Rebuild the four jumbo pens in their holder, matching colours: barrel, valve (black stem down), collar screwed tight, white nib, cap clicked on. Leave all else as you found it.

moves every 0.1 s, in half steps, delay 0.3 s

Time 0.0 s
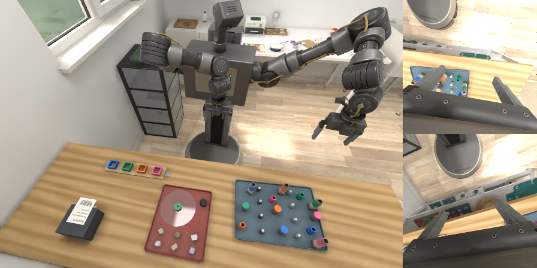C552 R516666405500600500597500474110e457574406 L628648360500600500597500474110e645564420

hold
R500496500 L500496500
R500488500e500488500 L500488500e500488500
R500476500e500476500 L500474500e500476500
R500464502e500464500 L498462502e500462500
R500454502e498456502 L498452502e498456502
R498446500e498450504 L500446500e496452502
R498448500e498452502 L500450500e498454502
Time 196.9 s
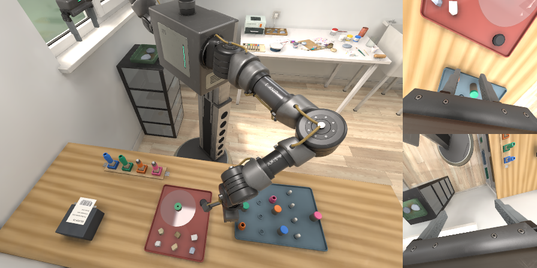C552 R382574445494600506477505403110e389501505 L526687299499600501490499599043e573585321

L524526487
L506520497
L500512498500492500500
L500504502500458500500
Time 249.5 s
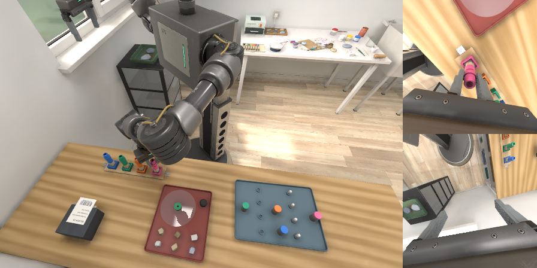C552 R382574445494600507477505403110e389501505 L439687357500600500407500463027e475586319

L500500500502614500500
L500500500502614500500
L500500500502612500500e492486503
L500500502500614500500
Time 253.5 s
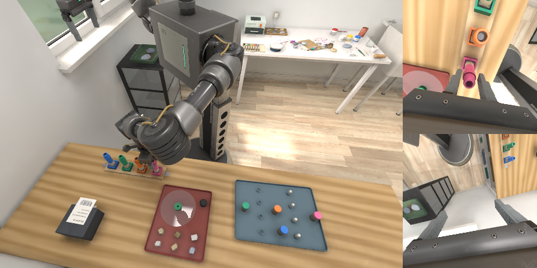C552 R382574445494600507477505403110e389502505 L439687357500600500495500600037e476588318

L500500500500382500500e504512500
L500500500500380500500
L500500502500382500500
L502500502500382500500e496496502
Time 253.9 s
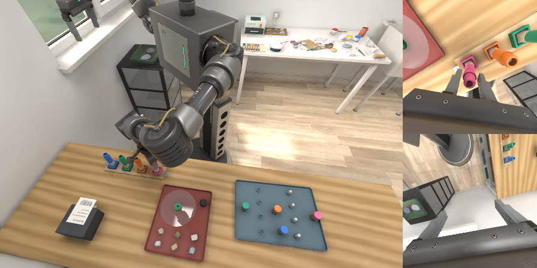C552 R382574445494600507477505403110e389501505 L439687357500600500424499565037e477592317

L500498500500382498500e490484503
L500498500500382498500
L500500500500382500500
L500500500500382500500e502504500
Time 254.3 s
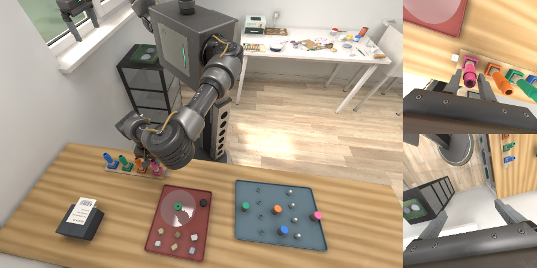C552 R382574445494600507477505403110e389501505 L439687357500600500401500488037e477591318

L500500500500382500500e496492502
L500500500500382500500
L500502502500382500500e500504500
L502500500500396500500
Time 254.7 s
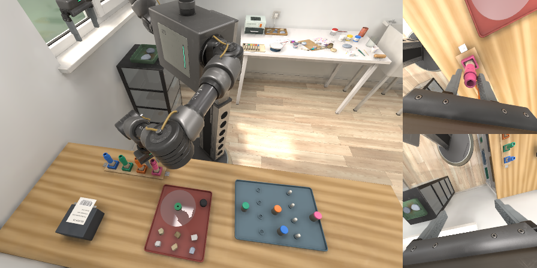C552 R382574445494600507477505403110e389501505 L439687357500600500440500420037e477592318

L500498500500422500500
L500500500500454500500
L500500500500480500500
L500500500500494500500
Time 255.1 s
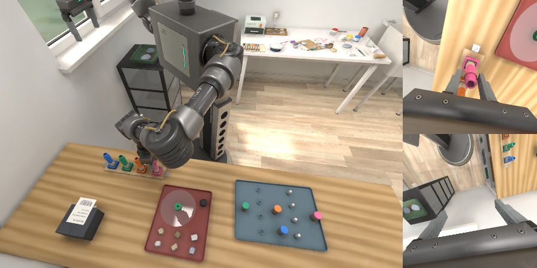C552 R382574445494600506477505403110e389501505 L439687357500600500511500401037e478593318

hold
L500500500500500500463
hold
hold
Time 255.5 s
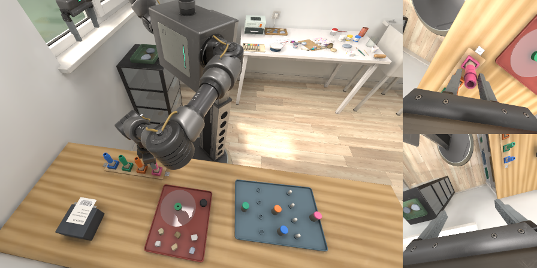C552 R382574445494600507477505403110e389501505 L439687357500600500525500403037e478594318

hold
hold
hold
L500500500500524500500
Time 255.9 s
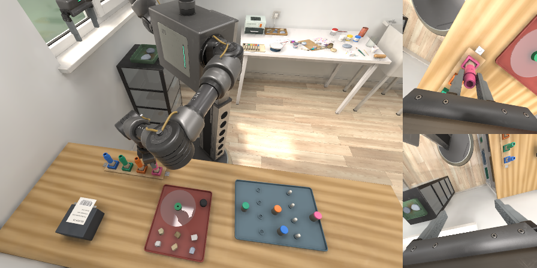C552 R382574445494600507477505403110e389501505 L439687357500600500525500403027e478594318

L500500500500564500500
L500500500500598500500
L500500500500610500500e494486501
L500500500500614500500
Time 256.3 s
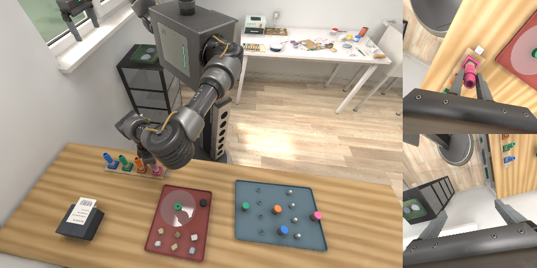C552 R382574445494600507477505403110e389501505 L439687357500600500507500400027e478593318

L500500500500614500500
L500500502500614500500e492486503
L500500502500612500500
L500500502500614502500e494480501
